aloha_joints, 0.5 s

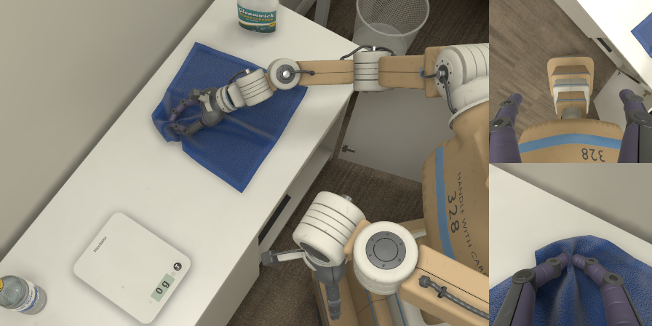R joints 15 33 2 79 -23 -29 128, 576 -485 748, 84 -7 -53, -9 -100 -1, 1, tips 0 -9 146, 0 8 147. L joints 157 -18 -144 67 4 84 -46, 362 -8 1111, -7 0 -100, 0 -100 0, 126, tips 0 75 146, 0 -74 147. Torso joints 412. Camera 490 146 1996, -5 -37 -93, -98 20 -3
[2.733, -0.320, -2.507, 1.165, 0.074, 1.475, -0.796, 1.00, 0.000, 0.075, 0.146, 0.000, -0.074, 0.147, 0.268, 0.581, 0.033, 1.381, -0.409, -0.500, 2.229, 0.01, 0.000, -0.009, 0.146, 0.000, 0.008, 0.147, 0.412]

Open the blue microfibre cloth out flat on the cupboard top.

[2.733, -0.320, -2.507, 1.165, 0.074, 1.475, -0.796, 1.00, 0.000, 0.075, 0.146, 0.000, -0.074, 0.147, 0.266, 0.581, 0.034, 1.382, -0.408, -0.500, 2.229, 0.46, 0.000, -0.041, 0.146, 0.000, 0.033, 0.147, 0.412]
